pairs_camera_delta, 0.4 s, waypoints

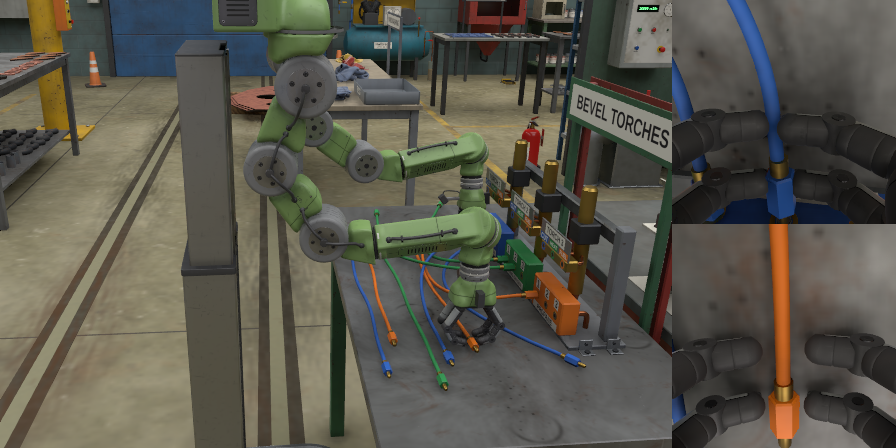R 281 249 1432, -1 95 31, 99 -4 14, 22, tips 18 -19 130, 18 19 130, -18 19 130, -18 -19 130. L 372 48 1864, 3 98 21, -4 -21 98, 3, tips 19 4 127, 18 -16 131, -18 -15 129, -18 11 129. Base. Camera 738, 1 -93 -36

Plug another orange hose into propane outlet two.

R: position x=+0 y=+2 z=+1 rotation rx=-0.1 ry=+0.0 rz=+0.0 grip=-9 thumb thumb_x=+1 thumb_y=+5 thumb_z=+0 index index_x=+0 index_y=-6 index_z=+0 middle middle_x=+0 middle_y=-4 middle_z=+1 ring ring_x=+0 ring_y=+5 ring_z=+0 | L: position x=+11 y=-5 z=+0 rotation rx=+0.0 ry=+0.1 rz=-0.2 grip=-3 thumb thumb_x=+0 thumb_y=-12 thumb_z=-7 index index_x=+0 index_y=+22 index_z=-16 middle middle_x=+0 middle_y=+22 middle_z=-13 ring ring_x=+0 ring_y=-20 ring_z=-14 | base forward=+1 left=+0 turn_left=+0.0
